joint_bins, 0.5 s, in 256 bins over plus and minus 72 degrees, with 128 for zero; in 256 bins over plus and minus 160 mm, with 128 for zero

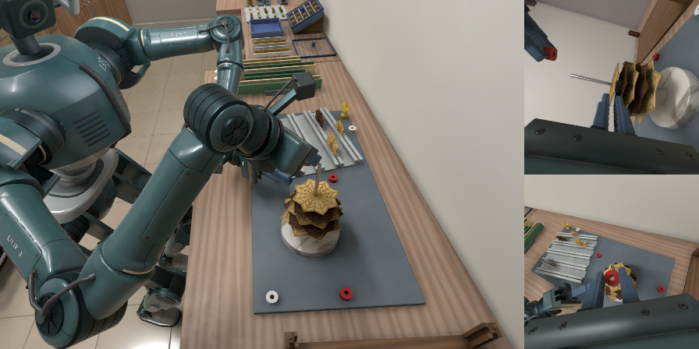R joints 77 36 -42 92 -103 84 1, 582 -138 298, 50 51 -70, 72 -70 0, 24. L joints 96 15 -123 107 -20 -65 36, 546 -67 157, 86 -51 0, -1 0 -100, 9. Torso joints 340. Base. Camera 568 -501 635, -12 67 -73, 99 13 -4

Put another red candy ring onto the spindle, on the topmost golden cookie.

127 127 127 127 127 126 127 46 129 128 128 129 129 128 128 22 126 128 128 128
